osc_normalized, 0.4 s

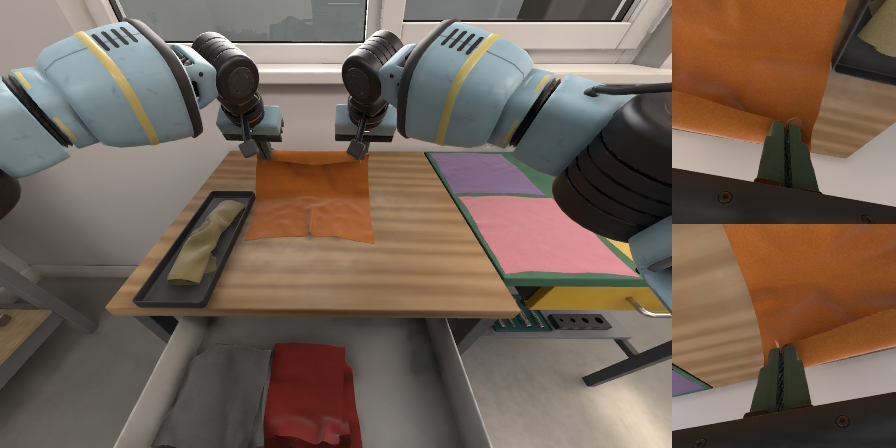R 752 -55 909, 51 0 -86, 3 100 2, 2. L 759 162 906, 51 1 -86, 2 100 2, 2. Base. Head 0 42. Camera 248 0 1145, 74 0 -67, 0 -100 0

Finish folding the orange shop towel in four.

[-0.150, 0.003, -0.144, 0.005, 0.225, 0.005, 1.00, -0.153, 0.003, -0.145, -0.004, 0.231, 0.002, 1.00, 0.000, 0.000, 0.000, 0.000, 0.000]
